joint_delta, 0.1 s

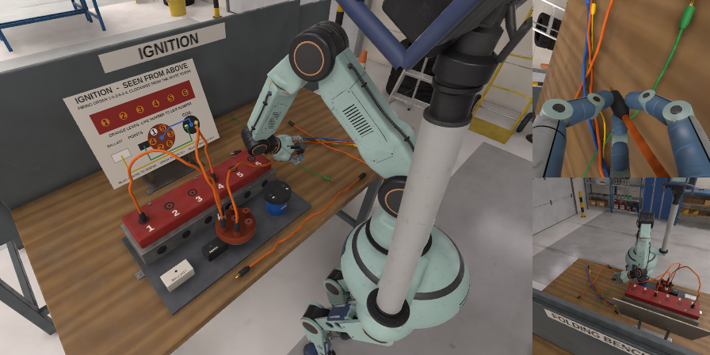R joints -3 33 116 -59 63 -25, 373 -167 923, -19 -77 -61, 14 59 -80, 15, tips 0 -18 147, 12 6 147, -14 6 147. Torso joints 275. Base. Camera -45 595 1621, 43 -58 -69, -80 -60 1

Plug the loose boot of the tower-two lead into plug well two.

R500500500500500500485t500502499i497498498m504497498 B500500500
